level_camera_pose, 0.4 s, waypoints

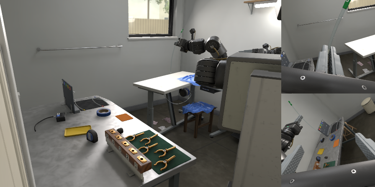R 634 162 1259, -86 14 48, 47 57 67, 110. L 237 83 1338, -44 0 90, 83 37 41, 4. Base. Camera 641, 0 30 95, 100 0 0
R658540565414514548547557567110 L559521584456500590583537541004 B500500500

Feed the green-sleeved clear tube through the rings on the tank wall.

R658541565414514548547557567110 L559521585456500590583537541000 B572504560
